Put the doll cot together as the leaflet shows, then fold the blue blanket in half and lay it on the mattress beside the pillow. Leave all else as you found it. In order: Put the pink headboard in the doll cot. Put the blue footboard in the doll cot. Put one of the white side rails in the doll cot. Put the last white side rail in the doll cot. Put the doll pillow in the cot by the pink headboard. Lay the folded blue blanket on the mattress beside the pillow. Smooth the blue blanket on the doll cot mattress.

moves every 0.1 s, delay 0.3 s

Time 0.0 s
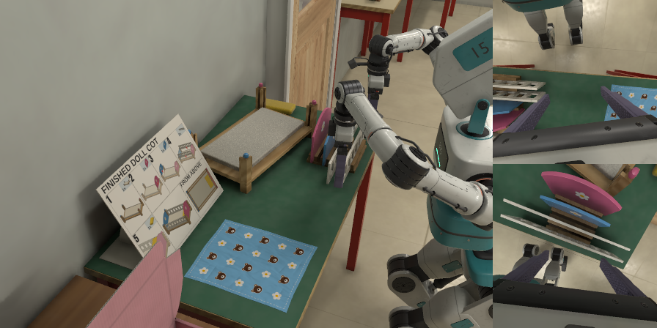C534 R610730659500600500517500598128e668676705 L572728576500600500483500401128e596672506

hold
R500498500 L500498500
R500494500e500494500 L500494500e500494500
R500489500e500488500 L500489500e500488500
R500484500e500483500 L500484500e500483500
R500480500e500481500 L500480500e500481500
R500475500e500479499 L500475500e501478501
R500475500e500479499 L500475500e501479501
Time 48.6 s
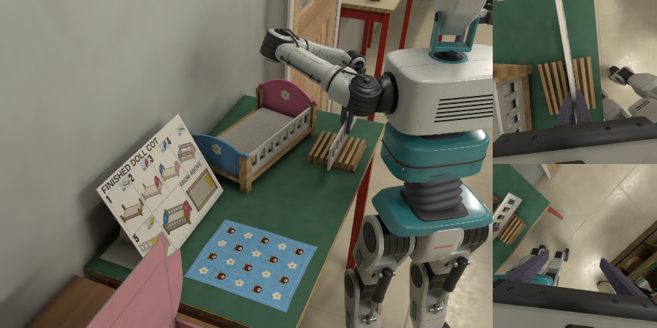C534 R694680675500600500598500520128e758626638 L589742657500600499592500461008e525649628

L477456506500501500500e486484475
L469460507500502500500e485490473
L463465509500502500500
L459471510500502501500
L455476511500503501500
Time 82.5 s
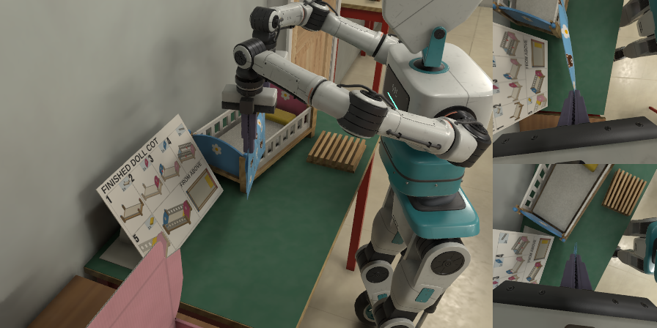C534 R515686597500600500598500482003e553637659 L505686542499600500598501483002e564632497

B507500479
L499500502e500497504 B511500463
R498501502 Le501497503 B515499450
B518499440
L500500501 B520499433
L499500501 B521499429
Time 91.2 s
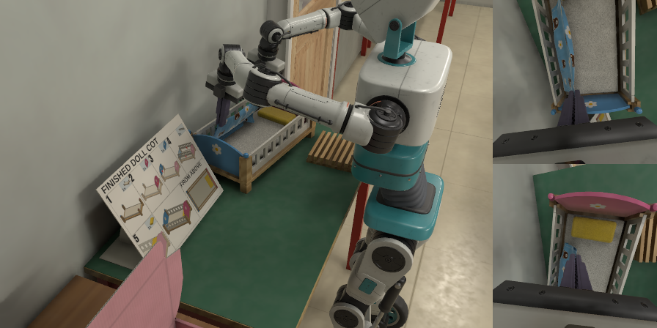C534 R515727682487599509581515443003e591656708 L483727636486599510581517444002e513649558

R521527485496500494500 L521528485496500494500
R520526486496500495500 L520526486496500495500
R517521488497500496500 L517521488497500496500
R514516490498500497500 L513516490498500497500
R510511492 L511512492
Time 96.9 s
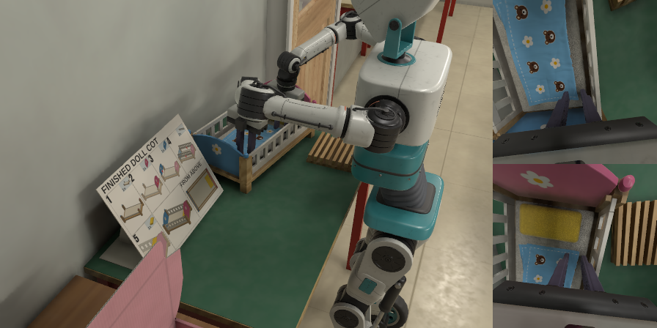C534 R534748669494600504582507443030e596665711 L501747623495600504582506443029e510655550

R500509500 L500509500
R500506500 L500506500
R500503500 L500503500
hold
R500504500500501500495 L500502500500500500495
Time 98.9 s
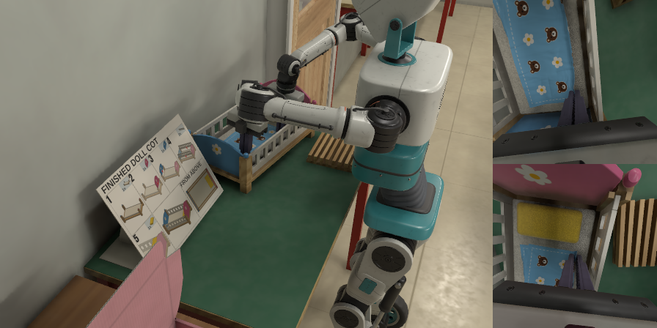C534 R533750669494600504582507443003e595666711 L501750623494600504582507443002e510657551

R501504500500500500497 L499503500500500499505
hold
hold
R500504500499500499505
hold
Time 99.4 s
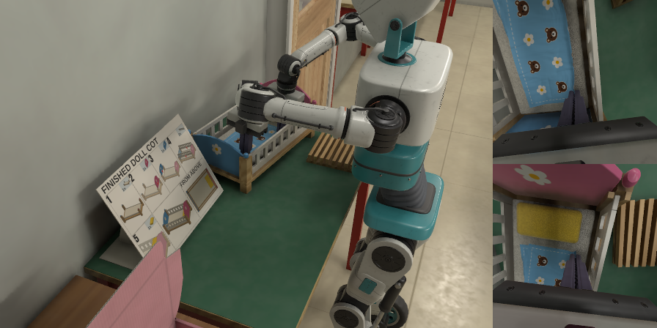C534 R533750669494600504582508443002e595666711 L501750623495600504582507443002e510657551

hold
hold
hold
hold
hold
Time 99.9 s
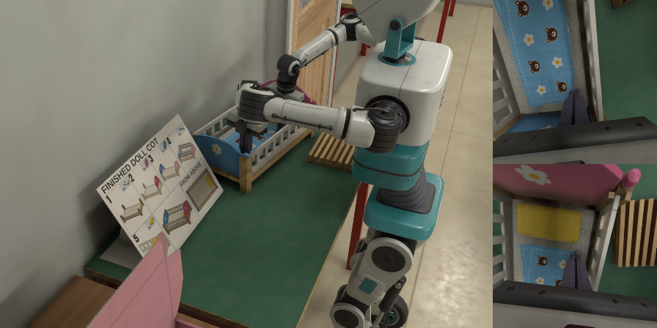C534 R533750669494600504582507443003e595666711 L501750623495600504582507443002e510657551

R499496502500500500500 L498495501
R497488503 L496487502500500501500
R494481505501500501500 L494481503
R492478506502500502500 L493478504501500502500
R488475509502500502500 L488474508502500502500
R484472512502500502500 L484472511502500503500
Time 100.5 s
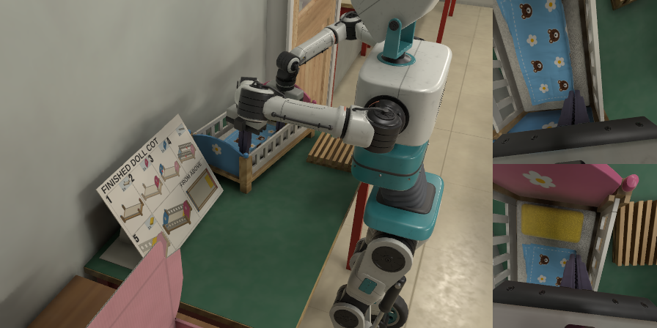C534 R532746670493600504582508443003e596664711 L500745624494600504582508443002e510654550

R481470514502500503500 L481471513502500503500e505484507
R480470515503500503500e497484497 L480469514502500504500e505486508
R480470515503500503500 L480469515502500504500e505490508
R480470515503500503500 L479471515502500504500e505492509
R480473515503500504500 L480473514502500504500e505492510
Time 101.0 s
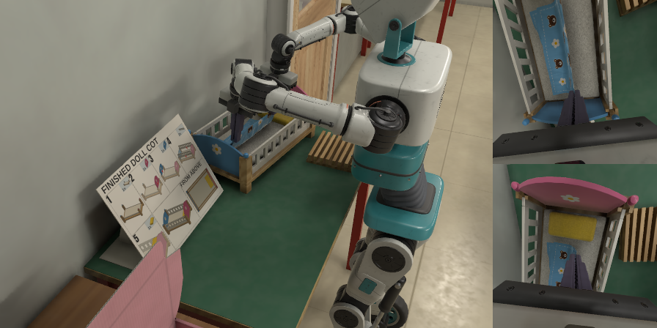C534 R523730676488599508581514443003e594658710 L491730630489599508581514444002e512647552

R481476514502500504500 L481476513502500503500e505494510
R482478514502500503500 L481479514502500503500e506496511
R482479514502500503500 L480479514502500503500e507496512
R481480514503500503500 L481479514502500504500
R481480514503500503500 L481480513502500504500
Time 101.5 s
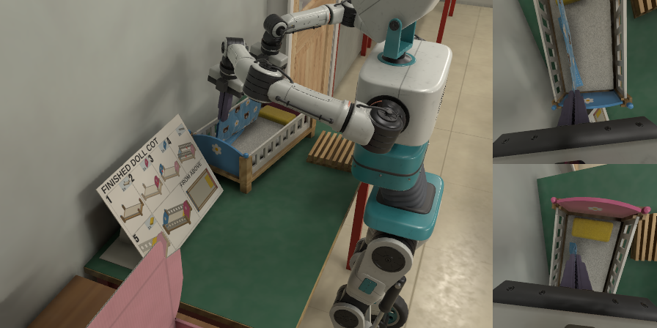C534 R512716684482598512580521444003e592652708 L480716638483598512580521444002e514644558

R484483512502501502500 L483484511502500503500
R488488509502501502500 L487488509502500502500
R493493505 L493494505
hold
hold
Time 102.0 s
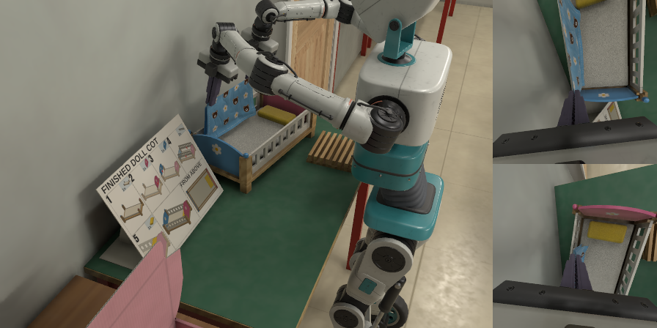C534 R503706690478596515579527444003e588648705 L471706644479596515579526445002e518643566

hold
hold
hold
hold
hold
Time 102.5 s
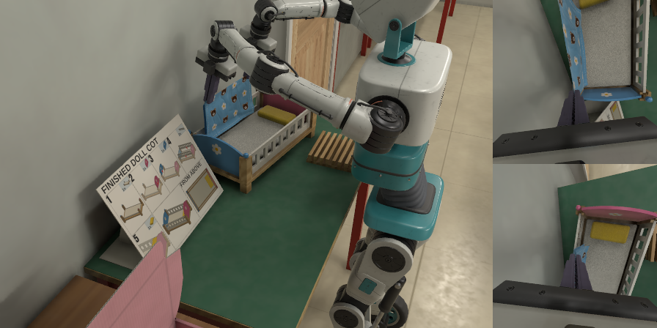C534 R502705690478596516579527445003e588648705 L470706644478596516579527445002e518643566

hold
hold
hold
hold
hold
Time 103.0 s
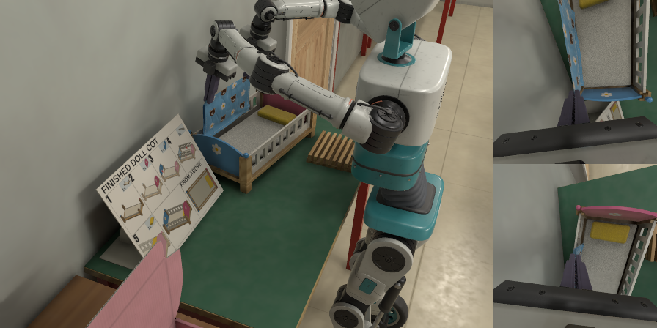C534 R502706690478596516579527445003e588648705 L470706644478596516579527445002e518643566

hold
hold
hold
hold
hold
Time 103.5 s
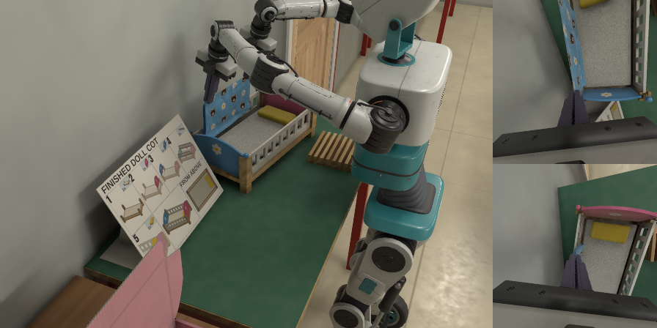C534 R502706690478596516579527445003e588648705 L470706644478596516579527445002e518643566

hold
hold
hold
hold
hold
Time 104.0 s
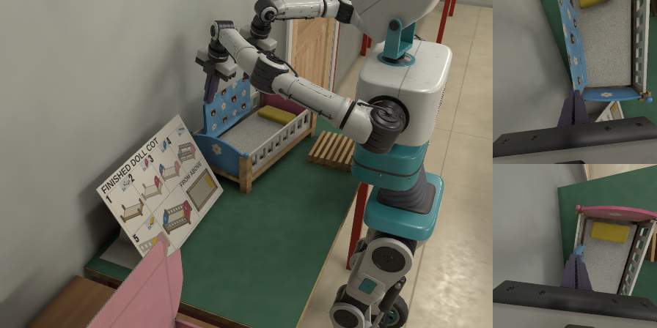C534 R502706690478596516579527445003e588648705 L470706644478596516579527445002e518643566

hold
hold
hold
hold
hold
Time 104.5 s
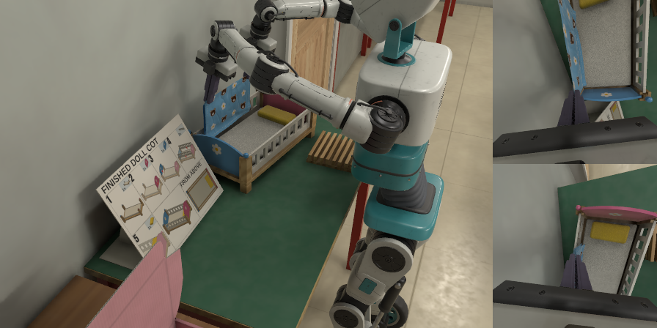C534 R502706690478596516579527445003e588648705 L470706644478596516579527445002e518643566

hold
hold
hold
hold
hold
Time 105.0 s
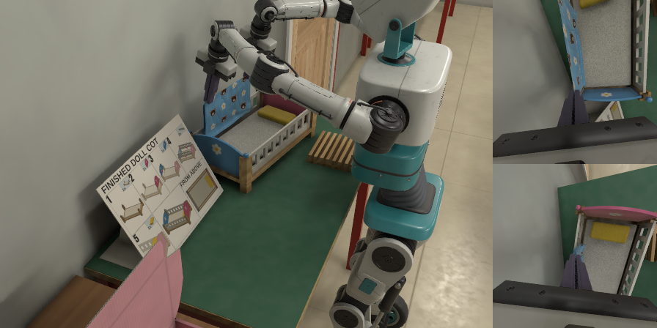C534 R502706690478596516579527445003e588648705 L470706644478596516579527445002e518643566

hold
hold
hold
R498508502 L497507501
R497516503 L496515502
R502519500499500499500 L501519500499500500500
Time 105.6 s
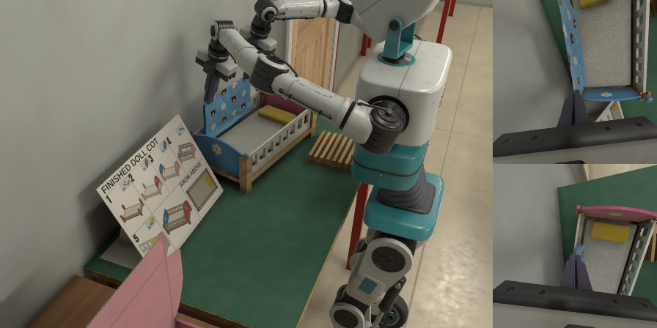C534 R502706690478596516579527445003e588648705 L470706644478596516579527445002e518643566

R510517494 L509517494499500499500
R520515486498500498500 L519514485498500497500
R528514480497500496500 L527513479497500496500
R530515478497500495500 L529515478497500495500
R529518479497500494500 L529518479496500495500
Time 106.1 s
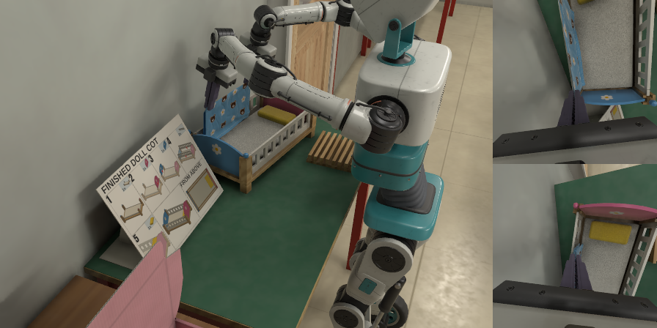C534 R505713689478597515579526444003e590652707 L473714643479597514579525445002e516646563

R526522482496500494500 L526522481496499494500
R523525484496500494500 L523525483496500494500
R521526485496500494500 L521526485496500494500
R519526486496500494500 L519526485495500495500
R518526487496500495500e501508501 L518526487496500495500
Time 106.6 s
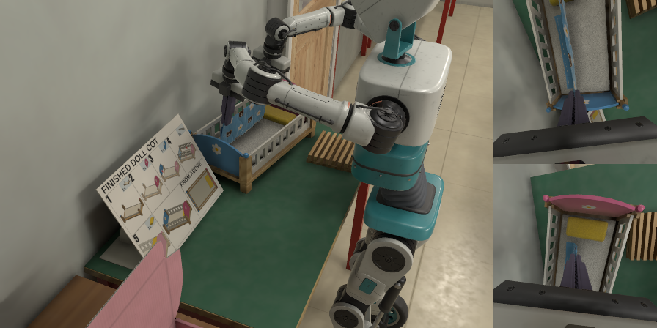C534 R520724679487599509581515443003e594656710 L488723633488599509581515444002e512647554

R516525489497500496500 L516525489497500495500e498508498
R511521492498500497500 L512521491498500496500
R508518494498500498500 L508518493498500498500
R506518495498500498500 L505518495498500499500
R505517497 L505517497499500499500
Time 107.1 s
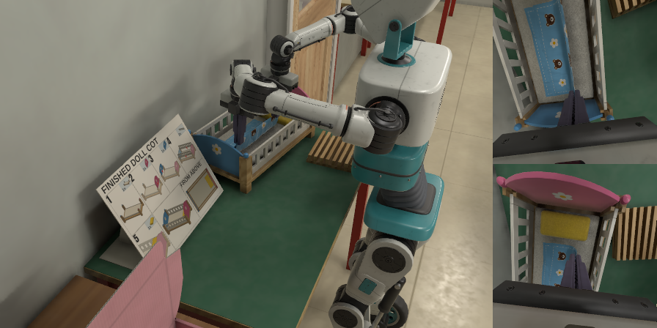C534 R530737672497600503582504442003e594661711 L497737626497600502582504443002e511651552

R505516497499500499500 L505516497499500499500
R504513497499500499500 L504514497499500499500
R503508499 L502508498
R501503500
L500500500
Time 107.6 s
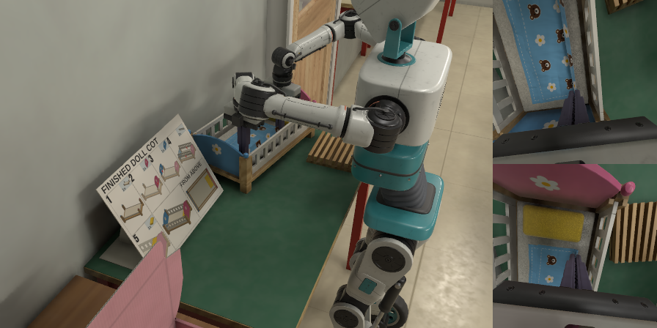C534 R533747669499600500582500443003e594665711 L501747624500600500582500443002e510656553

L500500500
R500500500500500499500 L500500499499500499500
R503500498497500495500 L503500497497500496500
R506499496494500492500 L506499496494500492500
R507499495493500491500 L507499495493500490500
R507499495494500492500 L507500495494500491500
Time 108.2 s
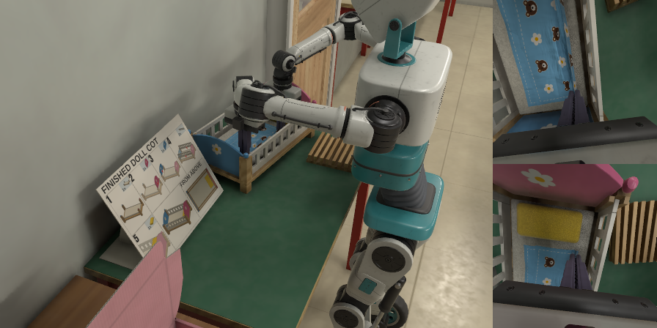C534 R533748669501600499582498442003e594666710 L501748623502600499582498443002e510657553

R504500497497500495500 L504500497496500495500
hold
hold
hold
R498492502502500502500 L497492501502500503500
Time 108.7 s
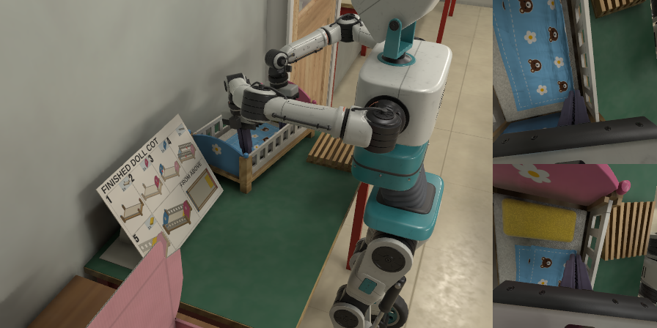C534 R536748667514599490581483443003e592667709 L504747621515598490581482444002e512660558

R495483504504500505500 L494484504504500506500
R492477506505500507500 L491477506506500508500
R488474509506500508500 L489475508506500509500
R482471513506500508500 L482471512506500509500
R477468517507500508500 L477468516506500509500
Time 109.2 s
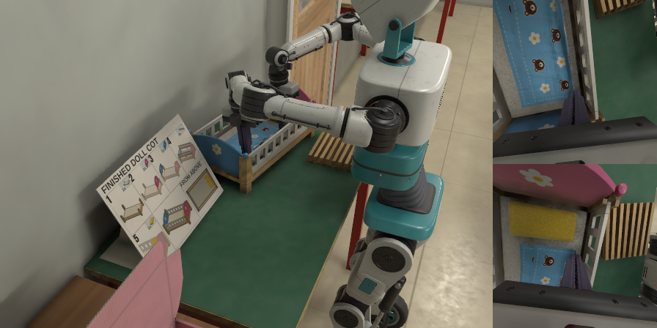C534 R535743668509599494581489443003e593663710 L502743622509599494582489443002e511655555

R475467519507500509500 L474467519506500509500
R474467520506500509500 L474467519506500508500
R474470519506500508500 L474470519505500508500
R475474518505500506500 L475474518505500507500
R477478517504500505500 L476478517504500506500
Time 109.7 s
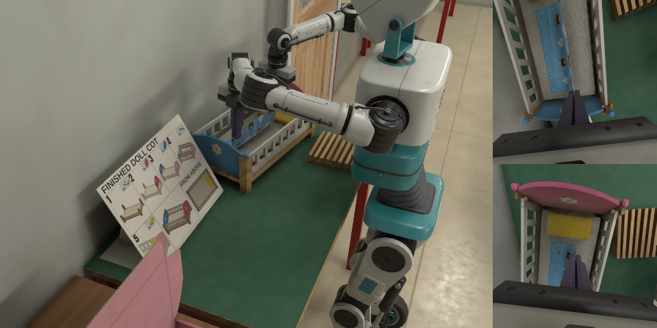C534 R523726676492600505581509443003e594656710 L491726630492600505582509443002e512647554

R477480517504500505500 L476479517503500505500
R476481517504500504500 L476480517503500504500
R477482517503500504500e492490493 L477482516503500504500
R480484515502500503500 L480485514502500504500
R485487512502500503500 L484488511502500503500
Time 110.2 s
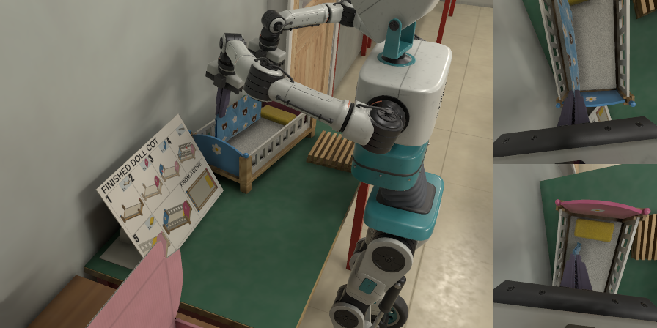C534 R510713685482598513580522444003e590651707 L478713640482598512580522444002e515644561

R492494507 L491493506501500502500
R497498502
hold
hold
hold
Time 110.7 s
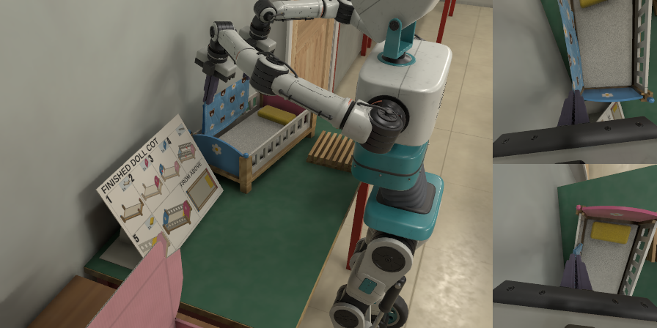C534 R502707691478596515579527445003e588648705 L470706645478596515579527445002e518644567

hold
hold
hold
hold
hold
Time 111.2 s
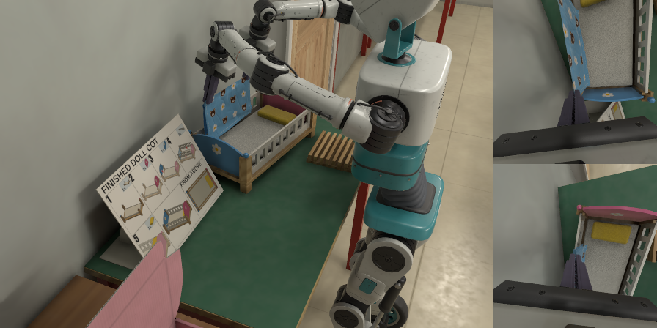C534 R502707691478596516579527445003e588648705 L470706645477596515579527445002e518644567

hold
hold
hold
hold
hold
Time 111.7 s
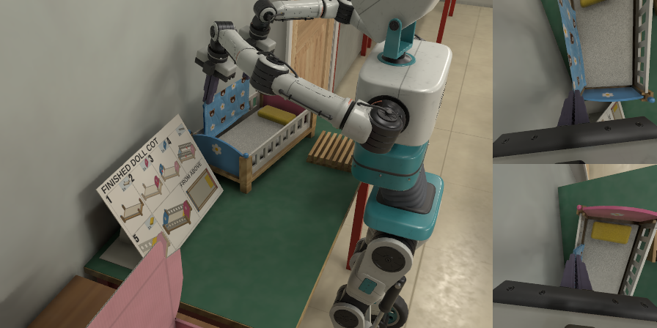C534 R502707691478596516579527445003e588648705 L470706645477596515579527445002e518644567

hold
hold
hold
hold
hold
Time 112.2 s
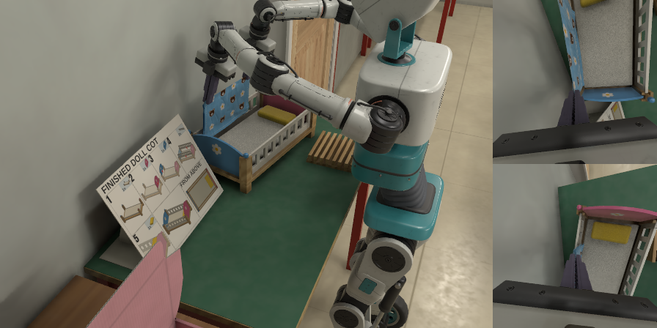C534 R502707691478596516579527445003e588648705 L470706645477596515579527445002e518644567

hold
hold
hold
hold
hold
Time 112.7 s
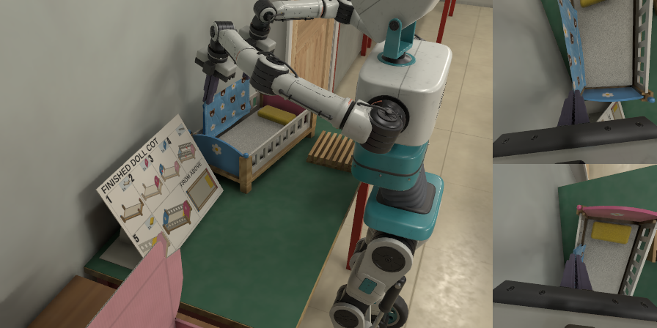C534 R502707691478596516579527445003e588648705 L470706645477596515579527445002e518644567

R496507504 L495507504
R492514506 L492514506
R497519502500500499500 L497519502
R508518494499500499500 L506518494499500499500
R520515486498500498500 L519515485498500497500
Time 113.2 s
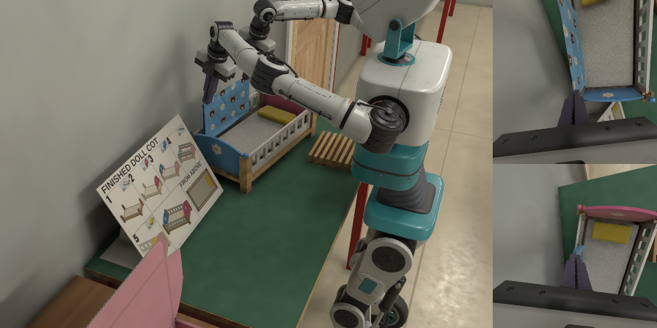C534 R501708692478596516579527445003e587650704 L469708646478596515579527445002e519647570

R528514481497500496500 L528514480498500496500e489492475
R530516479497500495500 L530515478497500496500
R529518479496500494500 L529518478496500494500
R526522481496500494500 L526522481495500494500
R523525484496500494500 L523526483495500494500
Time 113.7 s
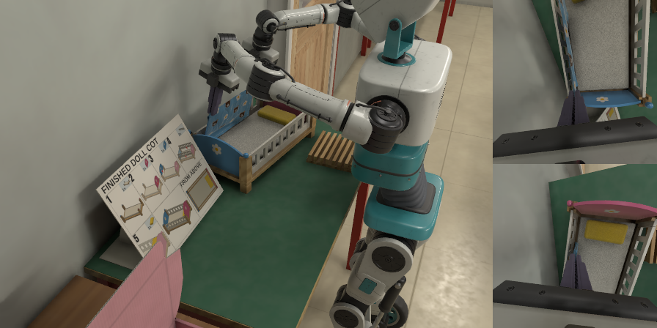C534 R509717686482598512580522444003e591653708 L477718640481597513580523444002e514646560

R520527486496500494500 L520527485495500494500
R518526487496500494500 L518526486496500494500
R516524489496500495500 L516525488497500495500
R513522491497500496500e501507501 L512521491497500496500
R507513495 L507513495
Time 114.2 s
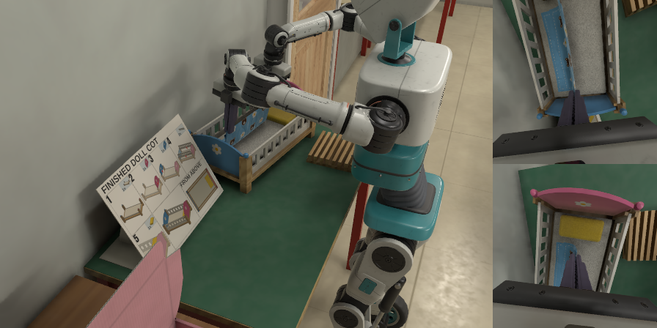C534 R522730677492600505582509443003e593659710 L490730631492600505582510443002e512650555

R502504498
hold
hold
R504505497501500501500 L504505497501500501500
R508510494502500502500 L508510494502500502500
